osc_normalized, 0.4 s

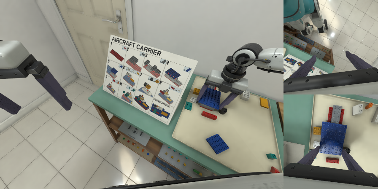R 443 -374 43, 0 -1 -100, -55 -83 0, 95. L 339 250 244, 0 0 -100, 0 100 0, 128. Base. Camera 146 -7 498, 64 -6 -77, -9 -100 0

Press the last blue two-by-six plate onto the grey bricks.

[-0.003, -0.001, 0.012, 0.000, 0.000, 0.000, -0.72, 0.000, 0.000, 0.000, 0.000, 0.000, 0.000, -1.00, 0.000, 0.000, 0.000]
